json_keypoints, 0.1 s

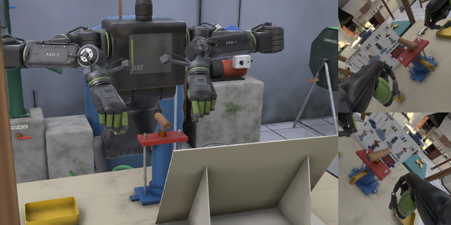R 489 -237 186, 0 0 -100, 98 22 0, 2, tips 18 34 106, 19 57 108, 7 44 63, -10 43 56, -22 41 51. L 482 3 194, 1 -2 -100, -96 28 -2, 2, tips 18 -34 106, 18 -58 109, 6 -45 62, -10 -43 56, -22 -42 51. Base. Camera 1591 -519 612, -89 35 -30, 36 93 1
{"right": {"points": [489.0, -236.8, 306.2, 478.1, -239.1, 186.2, 499.5, -234.2, 186.1], "thumb": [17.6, 33.9, 106.3], "index": [19.4, 57.4, 108.1], "middle": [6.6, 44.5, 62.9], "ring": [-10.1, 43.2, 55.8], "little": [-21.9, 41.4, 50.7]}, "left": {"points": [480.4, 5.7, 313.9, 471.2, 6.5, 193.7, 492.6, 0.2, 194.1], "thumb": [18.0, -34.0, 106.2], "index": [18.5, -57.5, 108.7], "middle": [6.3, -45.0, 62.3], "ring": [-10.4, -43.2, 55.7], "little": [-21.9, -41.9, 50.7]}, "base": [0.0, 0.0, 0.000]}

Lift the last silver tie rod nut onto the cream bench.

{"right": {"points": [479.7, -244.2, 263.9, 471.1, -248.3, 143.8, 490.4, -242.9, 144.0], "thumb": [18.7, 41.7, 102.3], "index": [20.3, 49.7, 103.5], "middle": [6.6, 44.5, 62.8], "ring": [-10.2, 43.5, 55.6], "little": [-21.5, 41.4, 50.7]}, "left": {"points": [467.7, 11.7, 273.9, 457.5, 15.1, 154.0, 476.4, 8.5, 153.8], "thumb": [18.5, -41.5, 102.3], "index": [20.2, -48.7, 104.0], "middle": [6.3, -45.0, 62.2], "ring": [-10.2, -42.7, 55.8], "little": [-21.5, -41.9, 50.7]}, "base": [0.1, -0.1, 0.000]}
